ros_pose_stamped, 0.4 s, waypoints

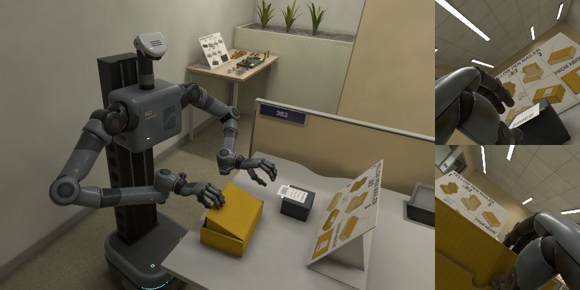R 509 -87 109, 71 19 -68, 66 16 74, 40, tips 16 20 123, 26 76 125, 6 77 125, -15 75 121. L 575 189 104, 79 12 -61, -59 -17 -79, 34, tips 17 -22 124, 26 -72 125, 6 -72 125, -15 -72 121. Base. Camera 1045 -814 875, -52 70 -49, 78 62 5
right_pose: {position: {x: 0.5089, y: -0.0868, z: 0.1090}, orientation: {x: 0.562, y: 0.723, z: 0.321, w: 0.242}}
right_gripper: {position: 0.0395}
right_thumb: {thumb_x: 0.0163, thumb_y: 0.0203, thumb_z: 0.1235}
right_index: {index_x: 0.0262, index_y: 0.0760, index_z: 0.1251}
right_middle: {middle_x: 0.0056, middle_y: 0.0767, middle_z: 0.1249}
right_ring: {ring_x: -0.0151, ring_y: 0.0753, ring_z: 0.1211}
left_pose: {position: {x: 0.5745, y: 0.1889, z: 0.1036}, orientation: {x: -0.704, y: 0.555, z: -0.303, w: 0.323}}
left_gripper: {position: 0.0339}
left_thumb: {thumb_x: 0.0172, thumb_y: -0.0218, thumb_z: 0.1237}
left_index: {index_x: 0.0258, index_y: -0.0721, index_z: 0.1247}
left_middle: {middle_x: 0.0056, middle_y: -0.0723, middle_z: 0.1248}
left_ring: {ring_x: -0.0149, ring_y: -0.0724, ring_z: 0.1212}
base: {forward: 0.0000, left: 0.0000, turn_left: 0.000}

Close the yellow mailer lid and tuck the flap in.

right_pose: {position: {x: 0.4968, y: -0.0893, z: 0.0983}, orientation: {x: 0.591, y: 0.761, z: 0.215, w: 0.160}}
right_gripper: {position: 0.0517}
right_thumb: {thumb_x: 0.0163, thumb_y: 0.0147, thumb_z: 0.1234}
right_index: {index_x: 0.0264, index_y: 0.0804, index_z: 0.1241}
right_middle: {middle_x: 0.0056, middle_y: 0.0822, middle_z: 0.1239}
right_ring: {ring_x: -0.0153, ring_y: 0.0811, ring_z: 0.1211}
left_pose: {position: {x: 0.5826, y: 0.1906, z: 0.1001}, orientation: {x: -0.693, y: 0.576, z: -0.275, w: 0.337}}
left_gripper: {position: 0.0341}
left_thumb: {thumb_x: 0.0173, thumb_y: -0.0216, thumb_z: 0.1237}
left_index: {index_x: 0.0254, index_y: -0.0722, index_z: 0.1247}
left_ring: {ring_x: -0.0144, ring_y: -0.0724, ring_z: 0.1212}
